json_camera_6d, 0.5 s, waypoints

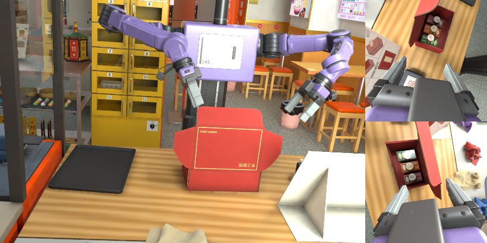R 51 -65 1290, 36 93 1, 5 -1 -100, 94. L 404 -32 1340, -61 78 14, -24 -35 91, 94. Base. Camera 650, 8 -94 -32
{"right": {"position": [0.051, -0.065, 1.290], "rotation": [0.933, -0.355, 0.052, 0.051, -0.012, -0.999], "gripper": 0.094}, "left": {"position": [0.404, -0.032, 1.340], "rotation": [-0.753, -0.525, -0.397, -0.236, -0.348, 0.907], "gripper": 0.094}, "base": [0.000, 0.000, 0.000]}

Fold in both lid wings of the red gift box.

{"right": {"position": [-0.035, 0.003, 1.243], "rotation": [0.858, -0.507, -0.083, 0.104, 0.330, -0.938], "gripper": 0.094}, "left": {"position": [0.355, 0.019, 1.291], "rotation": [-0.767, -0.574, -0.286, -0.105, -0.328, 0.939], "gripper": 0.094}, "base": [0.000, 0.000, 0.000]}
